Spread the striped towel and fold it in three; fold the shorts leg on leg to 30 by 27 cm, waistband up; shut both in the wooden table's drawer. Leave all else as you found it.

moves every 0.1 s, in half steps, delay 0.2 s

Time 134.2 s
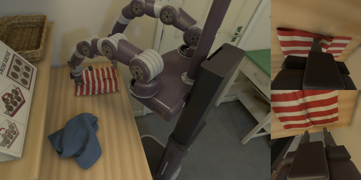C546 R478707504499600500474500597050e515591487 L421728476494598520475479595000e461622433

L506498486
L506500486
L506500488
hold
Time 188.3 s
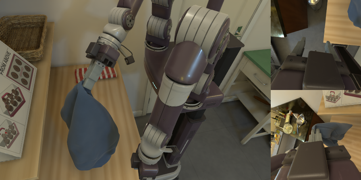C546 R472598342461558429439541568004e525531437 L516665302486597480492519598070e538544334

hold
hold
hold
hold
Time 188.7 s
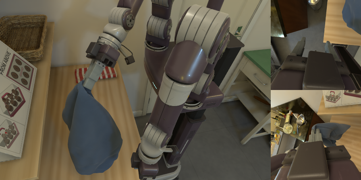C546 R472598342461558429439541568004e525531437 L516664302486597480492519598070e538543334

hold
hold
hold
hold
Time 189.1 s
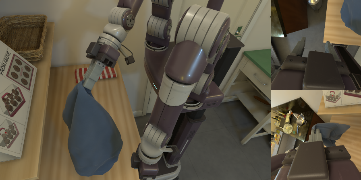C546 R472598342461558429439541568004e525531437 L516664302486597480492519598070e538543334

hold
hold
hold
hold
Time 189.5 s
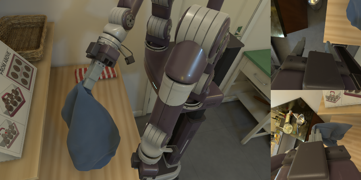C546 R472598342461558429439541568004e525531437 L516664302486597480492519598070e538543334

hold
hold
hold
hold
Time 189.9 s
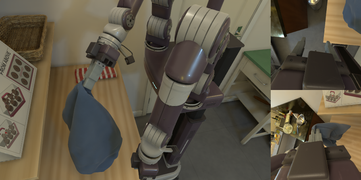C546 R472598342461558429439541568004e525531437 L516664302486597480492519598070e538543334

hold
hold
hold
R502504508502500500500
